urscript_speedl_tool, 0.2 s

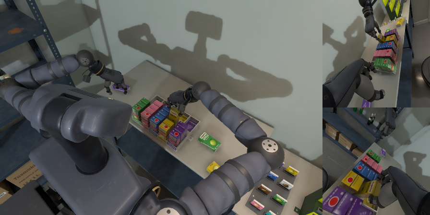R 60 733 592, 0 100 0, -77 0 64, 27, tips 15 17 124, 15 75 125, 7 45 64, -10 41 58, -22 41 52. L -221 696 683, 0 100 0, -100 0 -4, 37, tips 15 -11 124, 15 -83 125, 6 -43 74, -10 -40 66, -22 -39 59. Camera 877, -1 77 64, 100 1 0

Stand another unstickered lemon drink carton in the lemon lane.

speedl(in_tool([0.000, 0.000, 0.000, 0.00, 0.00, 0.00]), a=5) # right
rq_move(223) # right
set_thumb([0.000, 0.000, 0.000]) # right
set_index([0.000, 0.000, 0.000]) # right
set_middle([0.000, 0.000, 0.000]) # right
set_ring([0.000, 0.000, 0.000]) # right
set_little([0.000, 0.000, 0.000]) # right
speedl(in_tool([0.000, 0.000, 0.000, 0.00, 0.00, 0.00]), a=5) # left
rq_move(157) # left
set_thumb([0.000, 0.000, 0.000]) # left
set_index([0.000, 0.000, 0.000]) # left
set_middle([0.000, 0.000, 0.000]) # left
set_ring([0.000, 0.000, 0.000]) # left
set_little([0.000, 0.000, 0.000]) # left
